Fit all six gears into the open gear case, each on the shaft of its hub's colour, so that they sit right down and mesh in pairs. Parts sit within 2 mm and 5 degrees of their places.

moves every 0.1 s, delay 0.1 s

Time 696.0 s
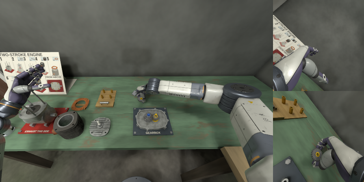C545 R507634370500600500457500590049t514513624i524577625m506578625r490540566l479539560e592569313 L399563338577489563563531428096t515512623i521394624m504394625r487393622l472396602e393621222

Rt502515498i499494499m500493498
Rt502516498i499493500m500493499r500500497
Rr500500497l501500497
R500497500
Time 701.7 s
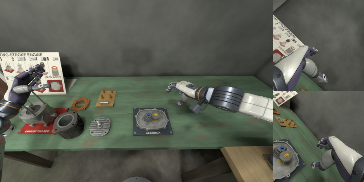C545 R549596340481592534455461580062t515508624i524585626m506585625r490540566l478539560e638556261 L399563337577489563563531428096t515512623i521394624m504394625r487393622l472396602e393621222

R521501511503500502500
hold
hold
hold
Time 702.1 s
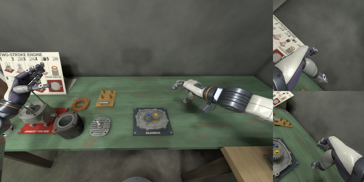C545 R556596344478590538456456578062t515508624i524585626m506585625r490540566l478539560e640555253 L399563337577489563563531428096t515512623i521394624m504394625r487393622l472396602e393621222

R500500500
hold
hold
hold
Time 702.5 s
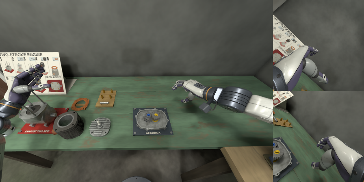C545 R556596344478590538456457578062t515508624i524585626m506585625r490540566l478539560e640555253 L399563337577489563563531428096t515512623i521394624m504394625r487393622l472396602e393621222

hold
hold
